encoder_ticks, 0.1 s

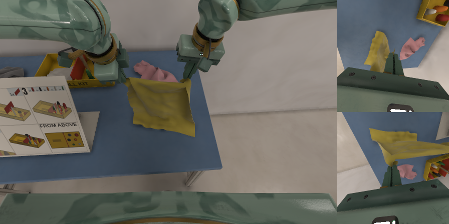R joints 114 26 -114 103 -98 69 -131, 466 -60 257, 13 21 -97, -10 98 20, 2. L joints 106 40 -103 120 104 -91 21, 450 140 259, 32 -3 -95, 95 5 32, 2. Torso joints 419. Base. Head 0 57. Camera 111 0 592, 54 0 -84, 0 -100 0
3344,2349,755,3225,937,2830,554,2,3253,2503,880,3410,3234,1016,2292,2,419,0,0,2048,2047,2699

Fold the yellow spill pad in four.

3313,2333,749,3177,931,2811,537,0,3218,2495,878,3373,3188,1036,2265,0,419,0,0,2048,2047,2699
